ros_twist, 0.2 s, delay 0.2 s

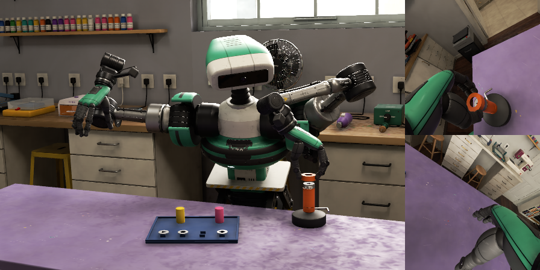R 445 -366 1061, 0 0 -100, 96 -29 0, 96, tips 15 -12 123, 21 106 124, 4 106 125, -13 107 122, -28 104 102. L 507 290 960, 0 0 -100, 22 -98 0, 33, tips 15 -21 124, 24 -69 125, 6 -70 126, -10 -43 56, -22 -42 51. Base. Camera 2161 484 1401, -94 -28 -19, -28 96 -3

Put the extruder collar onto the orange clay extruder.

right_twist: {linear: {x: 0.000, y: 0.000, z: 0.000}, angular: {x: 0.00, y: 0.00, z: 0.00}}
right_gripper: {position: 0.096}
right_thumb: {thumb_x: 0.000, thumb_y: 0.000, thumb_z: 0.000}
right_index: {index_x: 0.000, index_y: 0.000, index_z: 0.000}
right_middle: {middle_x: 0.000, middle_y: 0.000, middle_z: 0.000}
right_ring: {ring_x: 0.000, ring_y: 0.000, ring_z: 0.000}
right_little: {little_x: 0.000, little_y: 0.000, little_z: 0.000}
left_twist: {linear: {x: 0.002, y: 0.002, z: -0.035}, angular: {x: 0.00, y: 0.00, z: 0.00}}
left_gripper: {position: 0.018}
left_thumb: {thumb_x: 0.000, thumb_y: 0.000, thumb_z: 0.000}
left_index: {index_x: 0.000, index_y: 0.000, index_z: 0.000}
left_middle: {middle_x: 0.000, middle_y: 0.000, middle_z: 0.000}
left_ring: {ring_x: 0.000, ring_y: 0.000, ring_z: 0.000}
left_little: {little_x: 0.000, little_y: 0.000, little_z: 0.000}
cmd_vel: {linear: {x: 0.000, y: 0.000}, angular: {z: 0.00}}
